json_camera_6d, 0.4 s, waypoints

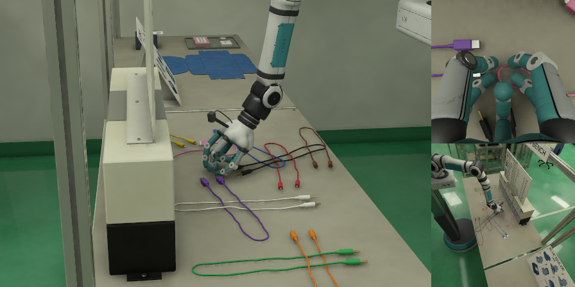R 0 70 1816, -55 82 12, 45 17 87, 27, tips 0 -24 146, 23 -8 147, 12 15 146, 13 -17 93, -19 -7 146. Base. Camera 716, 0 -94 -35
{"arm": {"position": [0.000, 0.070, 1.816], "rotation": [-0.698, -0.541, 0.470, 0.454, 0.174, 0.874], "gripper": 0.027, "thumb": [0.000, -0.024, 0.146], "index": [0.023, -0.008, 0.147], "middle": [0.012, 0.015, 0.146], "ring": [0.013, -0.017, 0.093], "little": [-0.019, -0.007, 0.146]}, "base": [0.000, 0.000, 0.000]}

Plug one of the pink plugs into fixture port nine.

{"arm": {"position": [0.000, 0.072, 1.817], "rotation": [-0.697, -0.541, 0.471, 0.455, 0.173, 0.873], "gripper": 0.030, "thumb": [0.000, -0.024, 0.146], "index": [0.023, -0.008, 0.147], "middle": [0.011, 0.021, 0.147], "ring": [0.013, -0.017, 0.094], "little": [-0.021, -0.005, 0.148]}, "base": [0.000, 0.000, 0.000]}
